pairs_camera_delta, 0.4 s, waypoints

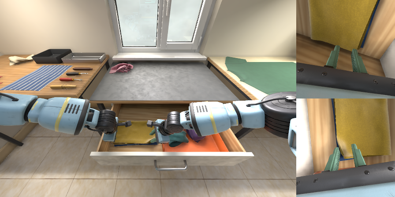R 24 225 569, -44 59 68, -12 -79 60, 30. L -192 206 568, -11 56 82, -2 82 -57, 30. Base. Head 0 43. Camera 610, 0 -73 -68

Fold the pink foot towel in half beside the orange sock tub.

R: position x=+0 y=-21 z=-20 rotation rx=+0.0 ry=-0.1 rz=-0.1 grip=-7 | L: position x=+0 y=-22 z=-20 grip=-7
